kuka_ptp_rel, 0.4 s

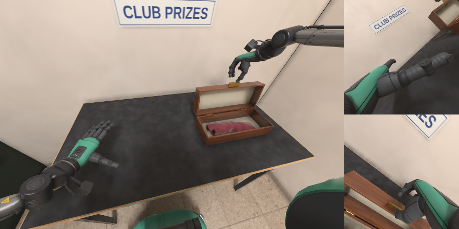R joints -27 118 27 87 106 -41 12, 595 -427 260, 7 0 -100, 100 3 7, 33, tips 15 23 124, 24 70 125, 7 71 125, -10 40 66, -22 39 60. L joints 44 84 -79 132 -36 -32 105, 438 200 64, 48 -19 -85, -79 31 -52, 96, tips 123 -8 35, 27 -143 96, 5 -153 102, -18 -145 97, -40 -123 85. Torso joints 243. Base. Camera 139 -17 517, 69 -16 -70, -19 -98 2

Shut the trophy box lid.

R: PTP_REL {A1 -0.74, A2 -1.35, A3 -1.56, A4 2.17, A5 -2.41, A6 2.81, A7 1.28}
R: GRIP(21.4)
R: SET_thumb({thumb_x 0.1, thumb_y 0.5, thumb_z -0.3})
R: SET_index({index_x 0.0, index_y -2.1, index_z 0.1})
R: SET_middle({middle_x -0.1, middle_y -1.4, middle_z 0.1})
L: PTP_REL {A1 -0.01, A2 0.03, A3 0.00, A4 0.03, A5 -0.05, A6 -0.01, A7 0.04}
